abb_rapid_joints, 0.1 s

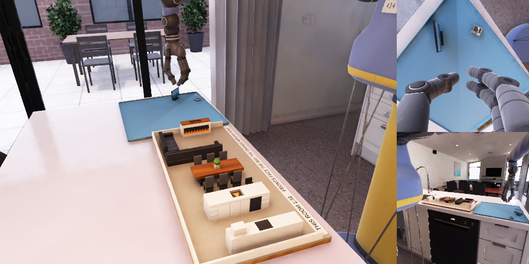R joints 114 64 -129 93 -73 12 -16, 717 -603 133, -3 4 -100, -69 73 5, 14, tips 0 -19 176, 15 18 178, -15 18 178. Torso joints 845. Base. Camera 992 678 515, -25 -86 -45, -96 29 -3
MoveAbsJ [113.7,64.0,-128.8,93.3,-72.8,11.5,-16.2], vmax, fine, tool0;
g_MoveTo 13.6;
Set_thumb [0.0,-18.5,176.4];
Set_index [15.2,17.5,178.0];
Set_middle [-15.2,17.7,178.2];
Set_torso [844.9];
Set_base [0.0,0.0,0.0];

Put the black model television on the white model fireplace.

MoveAbsJ [114.8,65.4,-131.4,89.1,-72.8,12.3,-24.4], vmax, fine, tool0;
g_MoveTo 13.9;
Set_thumb [0.0,-18.6,176.3];
Set_index [15.2,17.8,177.9];
Set_middle [-15.2,17.0,177.9];
